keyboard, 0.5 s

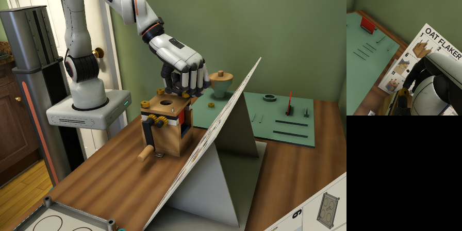R 21 318 726, 0 100 0, 91 0 -41, 8, tips 24 44 154, 26 85 156, 9 62 103, -14 57 91, -30 56 82. Base. Camera 463, -3 46 89, 100 6 0

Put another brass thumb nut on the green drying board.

> d3 r23 w4 x8 thumb 0 1 0 index 0 -2 0 middle 0 0 -7 ring 0 1 -6 little -1 2 -5
